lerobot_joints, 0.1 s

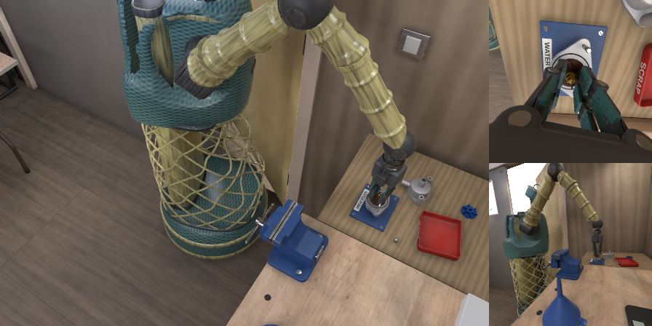R joints 144 17 -5 109 -19 -34 122, 691 -381 79, 0 0 -100, 86 -51 0, 22. Torso joints 613. Base. Camera 468 -1265 1199, -15 62 -77, 97 23 0
{"j1.pos": 143.8, "j2.pos": 17.2, "j3.pos": -5.1, "j4.pos": 109.1, "j5.pos": -18.9, "j6.pos": -33.8, "j7.pos": 122.2, "grip.pos": 20, "t1.pos": 612.9, "forward.pos": 0.0, "left.pos": 0.0, "turn_left.pos": 0.0}

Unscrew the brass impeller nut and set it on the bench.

{"j1.pos": 143.1, "j2.pos": 13.4, "j3.pos": -8.0, "j4.pos": 108.9, "j5.pos": -10.3, "j6.pos": -33.2, "j7.pos": 134.5, "grip.pos": 20, "t1.pos": 613.0, "forward.pos": 0.0, "left.pos": 0.0, "turn_left.pos": 0.0}
